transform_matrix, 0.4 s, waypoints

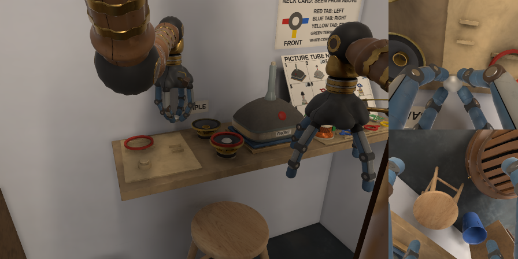R 313 -263 838, 0 0 -100, 0 100 0, 195, tips 0 -110 179, 109 0 179, 0 109 179, -109 0 179. L 745 -19 857, 0 0 -100, -72 69 0, 29, tips 0 23 179, 24 0 179, 0 -26 178, -25 0 179. Camera -91 261 1180, 85 -36 -39, -40 -92 -2
right matrix: -1.000 0.000 -0.002 0.313 0.000 1.000 0.000 -0.263 0.002 0.000 -1.000 0.838; gripper: 0.195; thumb: 0.000 -0.110 0.179; index: 0.109 0.000 0.179; middle: 0.000 0.109 0.179; ring: -0.109 0.000 0.179
left matrix: -0.690 -0.724 0.002 0.745 -0.724 0.690 0.004 -0.019 -0.005 0.002 -1.000 0.857; gripper: 0.029; thumb: 0.000 0.023 0.179; index: 0.024 0.000 0.179; middle: 0.000 -0.026 0.178; ring: -0.025 0.000 0.179

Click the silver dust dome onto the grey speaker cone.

right matrix: -1.000 0.000 -0.001 0.313 0.000 1.000 0.000 -0.264 0.001 0.000 -1.000 0.838
left matrix: -0.690 -0.724 -0.001 0.726 -0.724 0.690 0.005 -0.107 -0.002 0.004 -1.000 0.857; gripper: 0.015; thumb: 0.000 0.019 0.177; index: 0.018 0.000 0.177; middle: 0.000 -0.022 0.176; ring: -0.019 0.000 0.177
